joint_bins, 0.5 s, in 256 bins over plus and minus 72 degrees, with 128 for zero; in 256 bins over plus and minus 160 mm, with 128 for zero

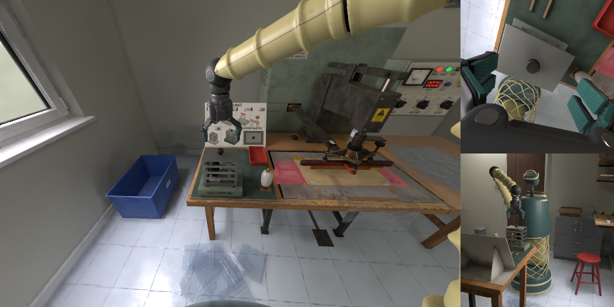R joints 145 10 47 97 -34 -67 45, 677 65 275, 0 0 -100, 14 -99 0, 112. Torso joints 455. Head 3 34. Camera 138 4 572, 82 4 -57, 5 -100 0

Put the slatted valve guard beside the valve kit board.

124 126 126 132 125 136 130 100 127 128 128
